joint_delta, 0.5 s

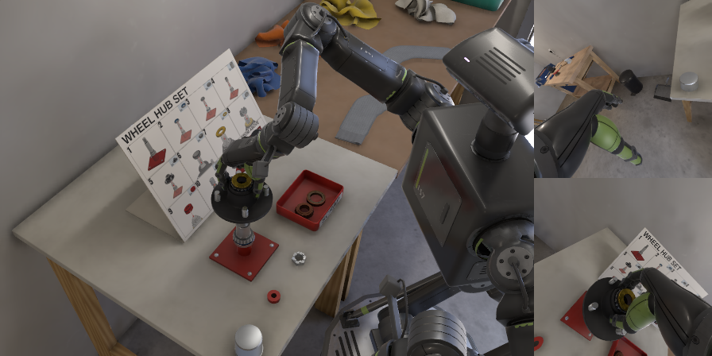R joints 123 23 -102 104 -95 99 -71, 476 -93 224, 0 -1 -100, 82 -57 0, 49, tips 17 15 125, 25 79 125, 6 79 125, -10 43 56, -22 42 51. L joints 51 73 -11 122 77 -101 34, 400 361 224, 0 0 -100, -100 0 0, 96, tips 15 12 123, 21 -106 124, 4 -106 125, -13 -107 122, -28 -104 102. Torso joints 337. Base. Camera 539 612 989, -11 -68 -72, -99 16 0

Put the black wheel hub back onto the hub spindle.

R446498459544445463563485t505550480i497473493m499474491r500500500l501499500 L496503503503502502501500 B500500500
